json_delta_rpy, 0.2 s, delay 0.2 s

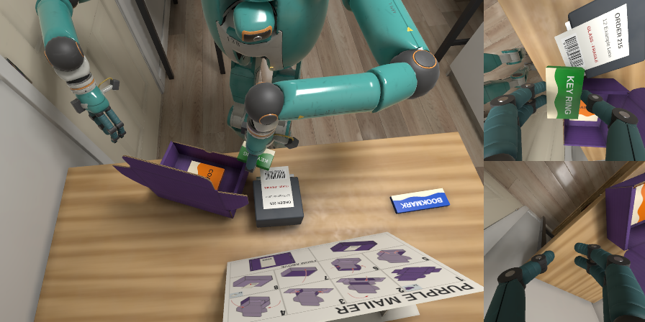R 521 -287 123, 25 13 -96, 27 94 20, 30, tips 0 -24 145, 12 23 146, -12 23 146. L 487 126 136, -5 -11 -99, 100 -6 -5, 47, tips 0 32 145, 12 -33 146, -12 -33 146. Base. Camera 809 241 789, -40 -20 -89, -30 95 -8

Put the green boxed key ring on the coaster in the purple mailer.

{"left": {"position": {"x": 20.6, "y": -47.0, "z": -6.9}, "rotation": {"roll": 2.2, "pitch": -0.8, "yaw": 1.2}, "grip": 0.26}}
